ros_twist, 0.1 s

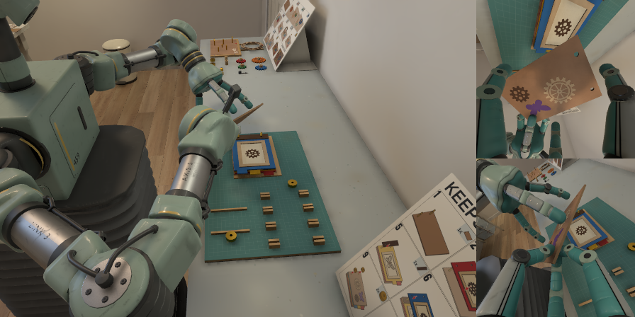R 435 0 191, 8 84 -53, 50 -50 -71, 0, tips 0 -9 146, 6 5 145, -5 5 145. L 458 94 175, 50 -53 -69, 70 72 -5, 142, tips 0 82 147, 71 -41 146, -71 -41 146. Base. Camera 442 -667 626, 4 79 -62, 100 -7 -2

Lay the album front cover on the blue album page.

right_twist: {linear: {x: 0.000, y: 0.000, z: 0.000}, angular: {x: 0.00, y: 0.00, z: 0.00}}
right_gripper: {position: 0.020}
right_thumb: {thumb_x: 0.000, thumb_y: 0.000, thumb_z: 0.000}
right_index: {index_x: 0.000, index_y: 0.000, index_z: 0.000}
right_middle: {middle_x: 0.000, middle_y: 0.000, middle_z: 0.000}
left_twist: {linear: {x: 0.017, y: -0.031, z: -0.031}, angular: {x: 0.00, y: 0.00, z: 0.00}}
left_gripper: {position: 0.142}
left_thumb: {thumb_x: 0.000, thumb_y: 0.000, thumb_z: 0.000}
left_index: {index_x: 0.000, index_y: 0.000, index_z: 0.000}
left_middle: {middle_x: 0.000, middle_y: 0.000, middle_z: 0.000}
cmd_vel: {linear: {x: 0.000, y: 0.000}, angular: {z: 0.00}}
